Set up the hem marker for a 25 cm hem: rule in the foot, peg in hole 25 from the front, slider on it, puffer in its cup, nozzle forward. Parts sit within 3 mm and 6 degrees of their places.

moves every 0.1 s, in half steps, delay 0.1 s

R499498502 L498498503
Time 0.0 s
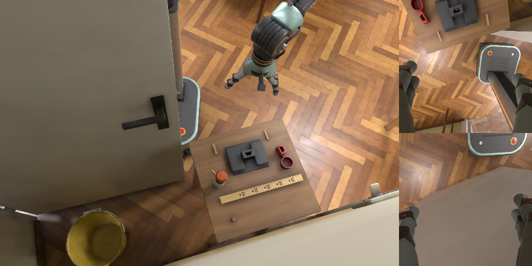C568 R392737375500600500600500493126t500425646i512574647m488574647e398676455 L546700370499600500400499507126t500575645i512426647m488426647e594611426

hold
hold
L499498502
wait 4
R498500503
Lt500499500i500501500m500501500
L502500497500502500500t500491500i500509500m500509500
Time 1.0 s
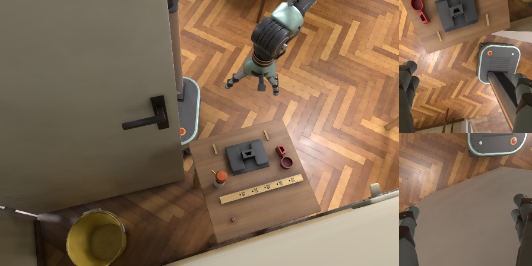C568 R392737376500600500600500493126t500425646i512574647m488574647e398676455 L546700370499600500400499507126t500575645i512426647m488426647e594611426

L510502490500504503500t500488500i500512500m500512500
L511502491t500489500i500511500m500511500
Lt500492500i500511500m500511500
Lt500494500i500511500m500511500
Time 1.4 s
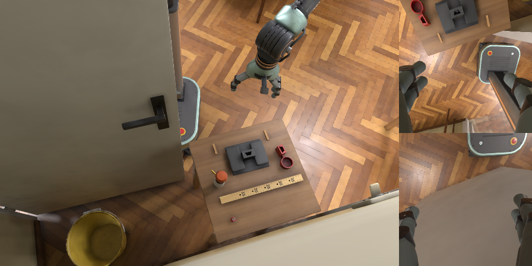C568 R392737376500600500600500493126t500425646i512574647m488574647e398676455 L548701368498600501400498509104t500561646i512440647m488440647e594612426

Lt500494500i500511500m500511500
Lt500494500i500511500m500511500
Lt500493500i500511496m500511496
Lt500492500i500511492m500511492
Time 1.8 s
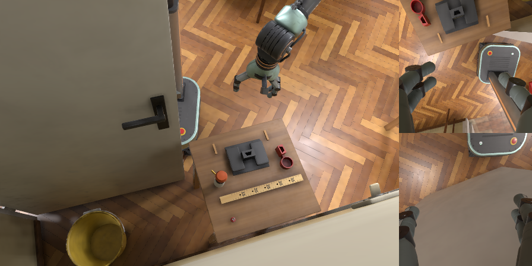C568 R392737376500600500600500493126t500425646i512574647m488574647e398676455 L548701368498600501400498509082t500554646i512455646m488455646e594612426

L498496503t500492499i500513485m500513485
Lt500491496i500512487m500512487
Lt500491493i500509492m500509492
Lt500491489i500503497m500503497
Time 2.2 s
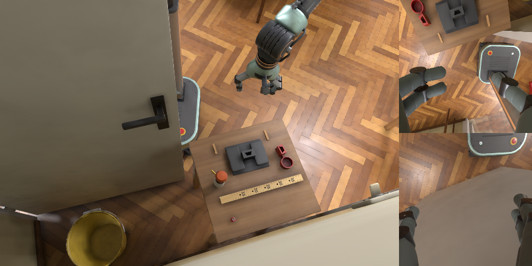C568 R392737376500600500600500493126t500425646i512574647m488574647e398676455 L548701369498600501400498509058t500544644i512469632m488469632e594610425

Lt500488487i500503499m500503499
Lt500490491i500502500m500502500
Lt500494498 B497506492
Lt500499504i500506498m500506498 B491516477
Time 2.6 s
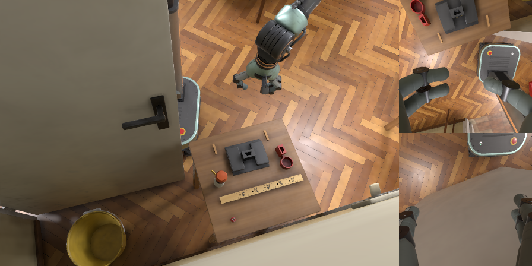C568 R392737376500600500600500492126t500425646i512574647m488574647e398676455 L548701368498600501400498510040t500530631i512473631m488473631e595610425

Lt500504502i500501500m500501500 B485530458
Lt500500497i500499500m500499500 B480540444
Lt500498496 B478547436
B477549433
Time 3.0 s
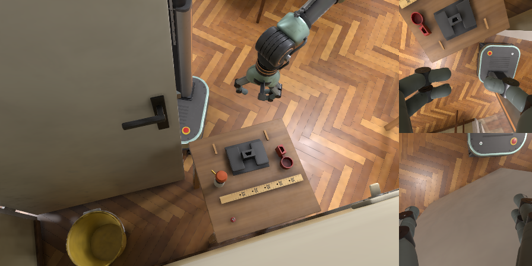C568 R395737390500600500598500480126t500425646i512574647m488574647e409676466 L549701363499600501402498522040t500531631i512474630m488474630e601610415

Lt500497499 B478548434
Lt500498500 B480541442
Lt500499500 B485531455
B491519471
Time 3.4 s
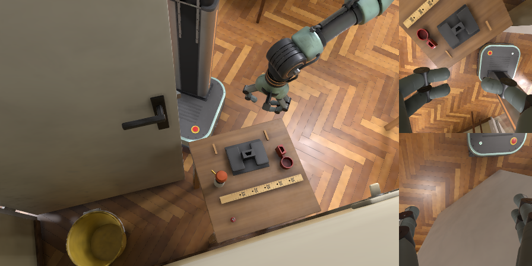C568 R407736410499600500592501461126t500425646i512574647m488574647e437676483 L553701354498600501409498540038t500528630i512473630m488473630e614610393

hold
hold
hold
hold
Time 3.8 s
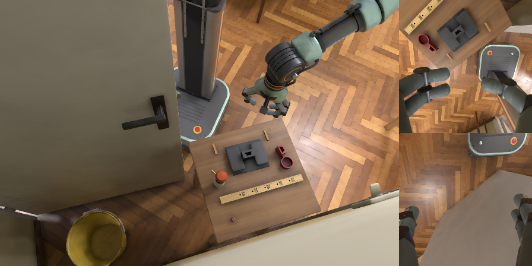C568 R406737412500600500591500459126t500425646i512574647m488574647e439676485 L551701353499600501409498542038t500528630i512473630m488473630e614611390

hold
hold
hold
hold
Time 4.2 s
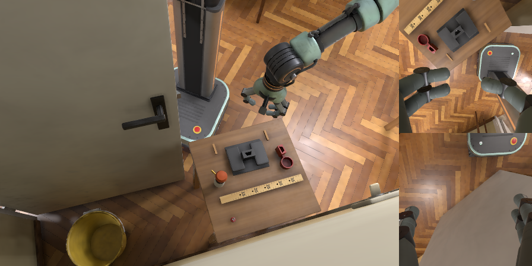C568 R407737412500600500591501459126t500425646i512574647m488574647e439676484 L552701353498600501409498542038t500528630i512473630m488473630e614610390

hold
hold
R498504503 L498502503e500504500
R500514503e500516500 L500514503e500516500
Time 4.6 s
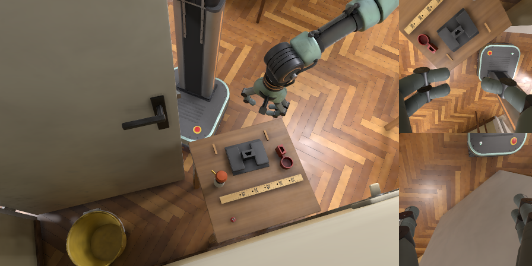C568 R407737412500600500591500459126t500425646i512574647m488574647e439676484 L551701353498600501409498542038t500528630i512473630m488473630e614611390

R500528503e500530500 L500528503e500530500
R500542503e500540500 L500542503e501560513
R499552502e500544500 L499552502e500598532
R499550502e500544500 L498550503e498592528
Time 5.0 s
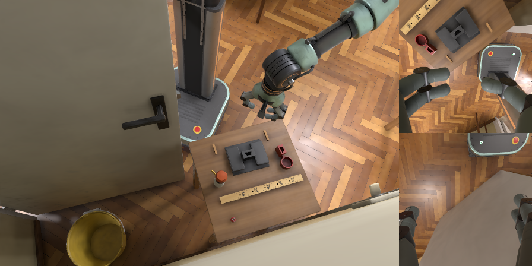C568 R407744412500600500591500459126t500425646i512574647m488574647e439681484 L552708353498600501409498542038t500528630i512473630m488473630e614617392

R499544502e500544500 L498544503e499564512
R499540502e500542500 L499538502e500542500
R499542502e500544500 L499540502e501542498
R500540503e500544500 L499540502e500538497
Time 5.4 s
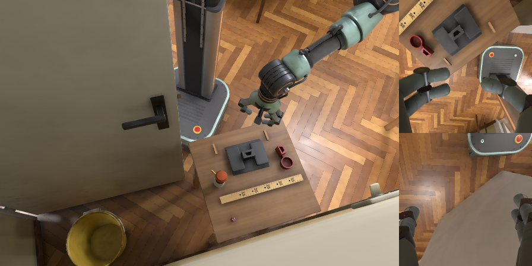C568 R407754412500600500591500459126t500425646i512574647m488574647e439690484 L552718353498600501409498542038t500528630i512473630m488473630e614633395

R500542503e500544500 L500540503e500542500
R500540503e500542500 L499538504e500540500
R499540502e500542500 L498538503e501540498
R499540502e500542500 L499540502e500542500
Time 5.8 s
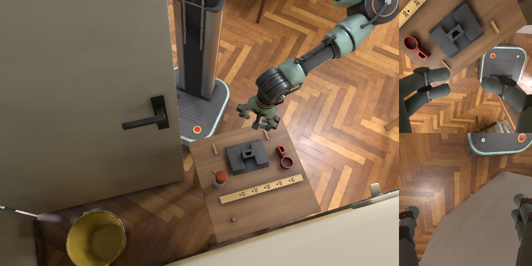C568 R407764412500600500591500459126t500425646i512574647m488574647e439701484 L552728353498600501409498542038t500528630i512473630m488473630e614643395

R499540502e500544500 L499540502e500540497
R499532502e500544500 L499530502e502502477
R499518502e500532500 L499516502e501472464
hold
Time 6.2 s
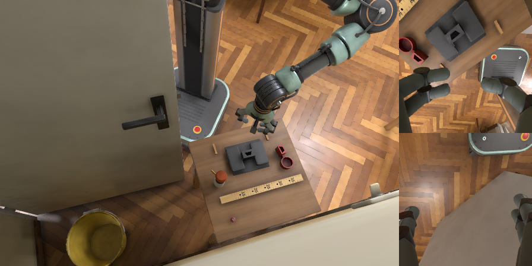C568 R407771412500600500591500459126t500425646i512574647m488574647e439709484 L552735353499600501409498542038t500528630i512473630m488473630e614645391

L499498504
hold
hold
hold
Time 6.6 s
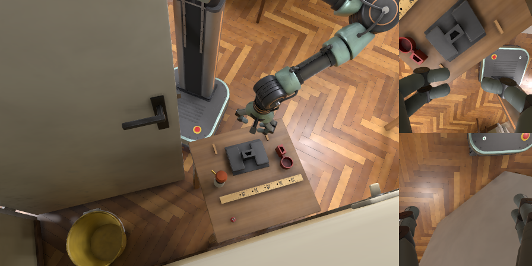C568 R407771412500600500591500459126t500425646i512574647m488574647e439710484 L552735353498600501409498542038t500528630i512473630m488473630e614642389

L501502496497512500500
L502506487496530502500
L503510478493554503500
L506514470490576503500
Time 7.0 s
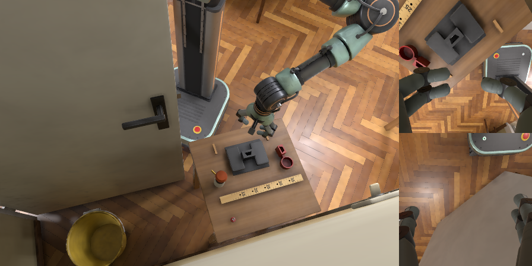C568 R407771412500600500591500459126t500425646i512574647m488574647e439710484 L552736350497600499420498560038t500528630i512473630m488473630e614648392

L509520467490586503500
L509522467489590502500
L507524469489592502500
L507526466488592499500
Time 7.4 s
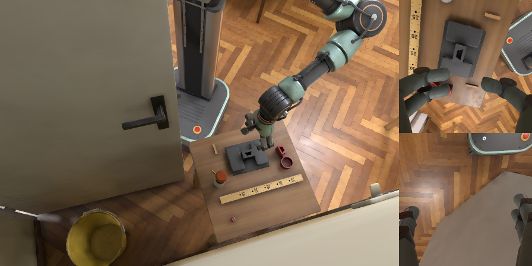C568 R407771412500600500591500459126t500425646i512574647m488574647e439710484 L554741342493600495472503596038t500528630i512473630m488473630e613658397

L506528463490590498500
L506528463488590496500
L506530463489590495500
L505530462491586496500
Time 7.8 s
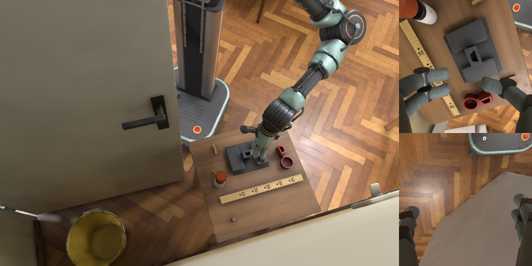C568 R407771412500600500591500459126t500425646i512574647m488574647e439710484 L555747334491599493535510593038t500528630i512473630m488473630e607673401

L502532460492586494500
L500534458492590494500
L497536459492588494500
L497536459492590494500
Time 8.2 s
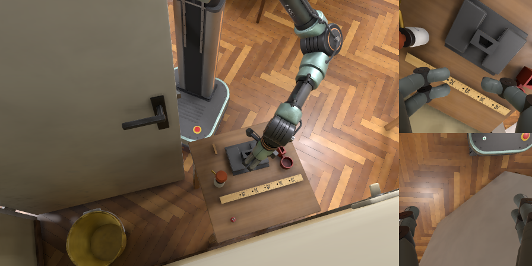C568 R407771412500600500591500459126t500425646i512574647m488574647e439710484 L556754326489599494579512561038t500528630i512473630m488473630e598683401

L494534459493592493500
L493534458493596493500
L491534457493594493500
L493534458494598491500
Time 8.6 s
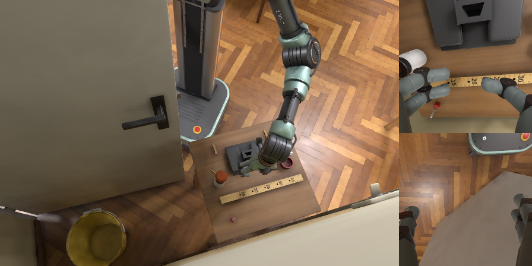C568 R407771412500600500591500459126t500425646i512574647m488574647e439710484 L554762317490599496599510499038t500528630i512473630m488473630e586692396

L492530460494596491500
L492528463495598489500
L494526467497596490500
L496524471498594489500
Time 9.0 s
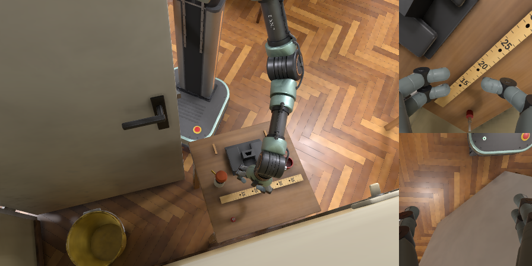C568 R407771412500600500591500459126t500425646i512574647m488574647e439710484 L553770308495600499570503429038t500528630i512473630m488473630e570696385

L497520476500584490500
L497514483500566493500
L497506490501542496500
L500500497500520497500
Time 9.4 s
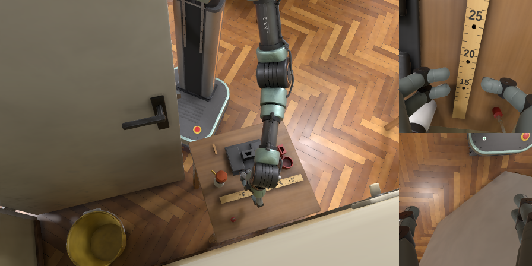C568 R407771412500600500591500459126t500425646i512574647m488574647e439710484 L552773303500600501530501405038t500528630i512473630m488473630e563695380

L499498502
hold
hold
L499504502
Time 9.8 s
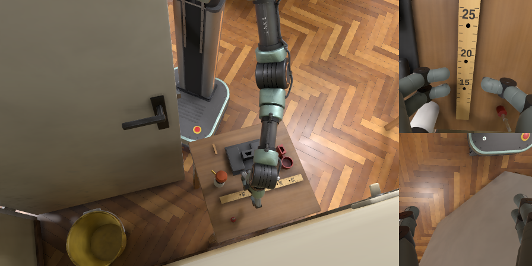C568 R407771412500600500591500459126t500425646i512574647m488574647e439710484 L552773303500600501527500404038t500528630i512473630m488473630e563695380

L499514502
L499524502
L499528502
L500524503497500500500
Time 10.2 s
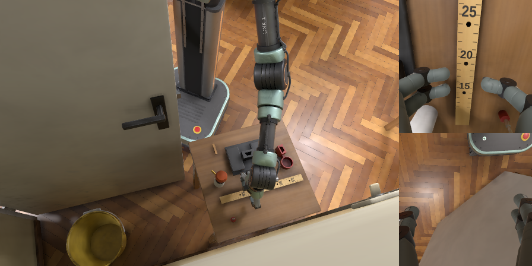C568 R407771412500600500591500459126t500425646i512574647m488574647e439710484 L552778303500600501527501404038t500528630i512473630m488473630e560695378

L500518503
L500508503
L500500500500500500500
hold
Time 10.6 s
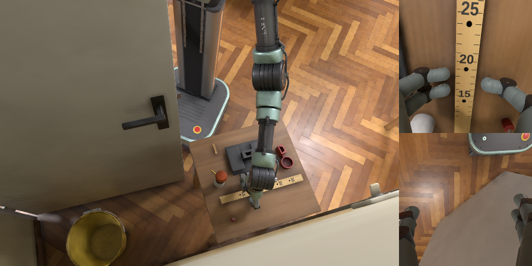C568 R407771412500600500591500459126t500425646i512574647m488574647e439710484 L552781303500600500527500404038t500528630i512473630m488473630e560695378

L499498502
Lt500496500i500504501m500504501
Lt500495500
Li500505500m500505500
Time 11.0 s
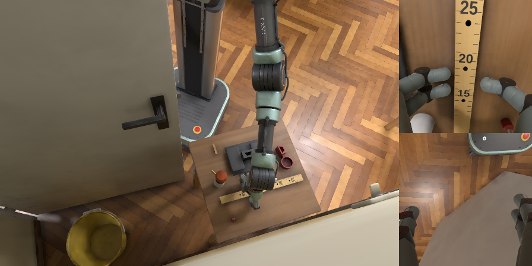C568 R407771412500600500591500459126t500425646i512574647m488574647e439710484 L552781303500600500527500404032t500525630i512476631m488476631e559695378

Lt500497500i500505500m500505500
Lt500498500i500505500m500505500
Lt500498500i500505500m500505500
Lt500497500i500505500m500505500
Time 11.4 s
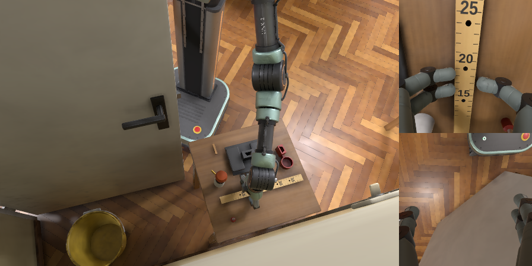C568 R407771412500600500591500459126t500425646i512574647m488574647e439710484 L552781303500600500527500404025t500522630i512481631m488481631e559695378

Lt500496500i500505500m500505500
Lt500496500i500505500m500505500
Lt500499499i500502499m500502499
Lt500498497i500502498m500502498
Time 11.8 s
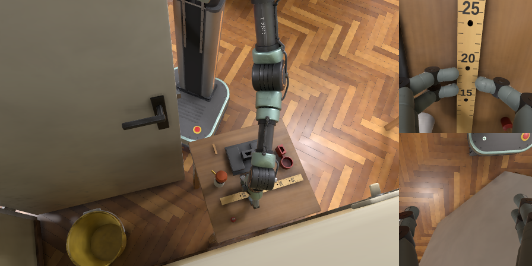C568 R407771412500600500591500459126t500425646i512574647m488574647e439710484 L552780303500600500527500404019t500521630i512484631m488485631e559695378

Lt500495497i500504498m500504498
Lt500495498m500503499
R500498503
hold
L500498503t500494497i500505498m500504498
L500490503
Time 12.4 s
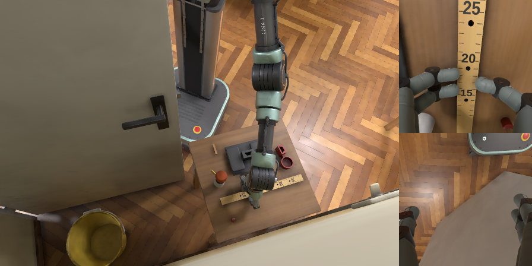C568 R407771412500600500591500459126t500425646i512574647m488574647e439710485 L552781303500600500527500404019t500521630i512485631m488485631e559695378

L500480503
L500462500495504494500t500492497i500506498m500506498
L502454504489510485500
L501458506480514473500
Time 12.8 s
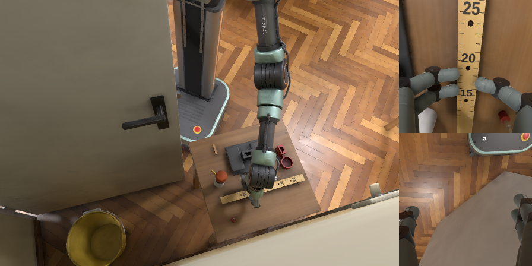C568 R407771412500600500591500459126t500425646i512574647m488574647e439710485 L552776303503600498525497403019t500520630i512485631m488485631e561696380

L500468510471518465500t500491495i500507496m500507497
L498474510464518460500
L498474513463518459500t500490494i500508495m500508496
L501470516460514460500
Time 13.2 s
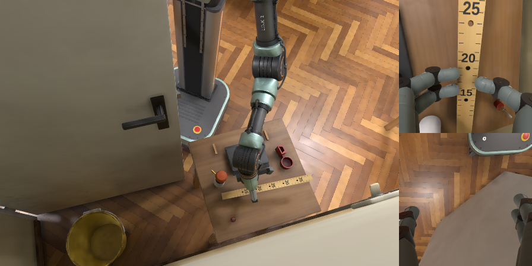C568 R407771412500600500591500459126t500425646i512574647m488574647e439710485 L553769305528592472507468405018t500520630i512485631m488485631e561704396

L506464519460512460500
L509458526460510460500
L511454532461510458500
L516450540463510455500
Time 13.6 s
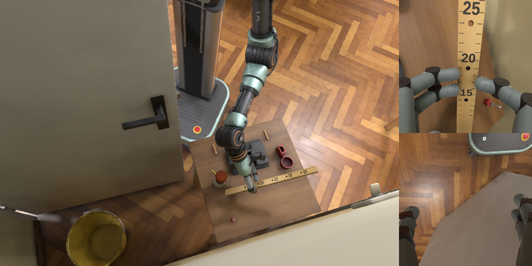C568 R407771412500600500591500459126t500425646i512574647m488574647e439710484 L555760309548569446487444418018t500520630i512485631m488485631e558709413

L519450545466508454500
L519450550467510453500
L518452554471512450500
L515456559474512450500
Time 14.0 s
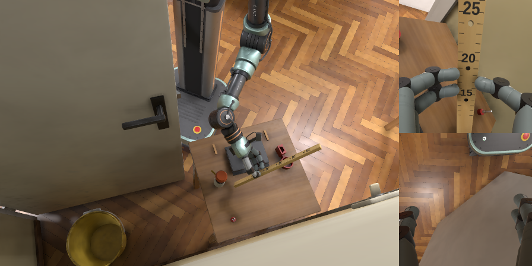C568 R407771412500600500591500459126t500425646i512574647m488574647e439710484 L559751317560541431465436432018t500520630i512485631m488485631e556710426

L511460561478514448500
L505468562481516447500
L501472562482520449500
L496480565482524449500
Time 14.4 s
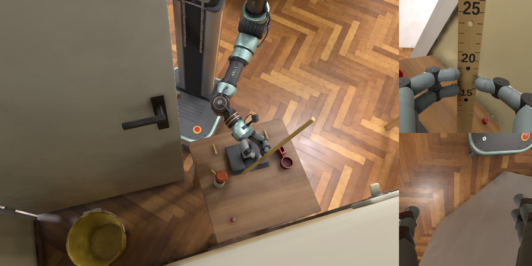C568 R407771412500600500591500459126t500425646i512574647m488574647e439710484 L561742331559504419433447448018t500520630i512485631m488485631e555707444

L491484565484526450500
L488490565485528452500
L486496561485530455500
L488506555488528462500
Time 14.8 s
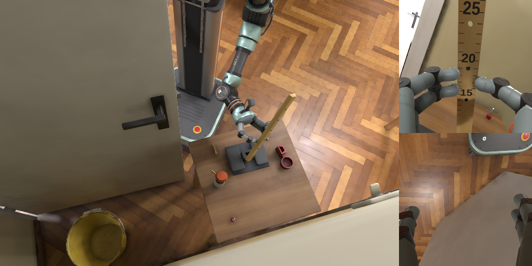C568 R407771412500600500591500459126t500425646i512574647m488574647e439710484 L558740342542480411412466466018t500520630i512485631m488485631e558704451

L490514542490522473500
L496516524495514487500
L498514506
hold
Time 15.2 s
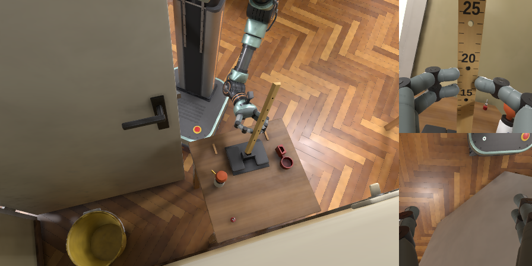C568 R407771412500600500591500459126t500425646i512574647m488574647e439710484 L556743349525470408404480480018t500520630i512485631m488485631e562702453

L500502500
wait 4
L500498500
L501498498
hold
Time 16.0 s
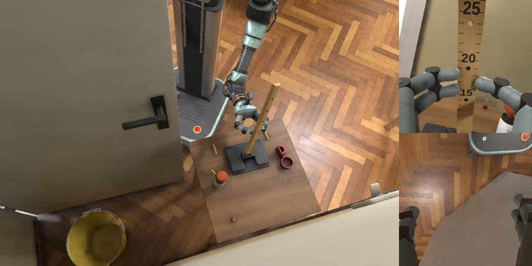C568 R407771412500600500591500459126t500425646i512574647m488574647e439710484 L556743349526470408404480480018t500520630i512485631m488485631e562702453

hold
hold
L499500502500500497500
L500500503498500496500
L500502503498502496500
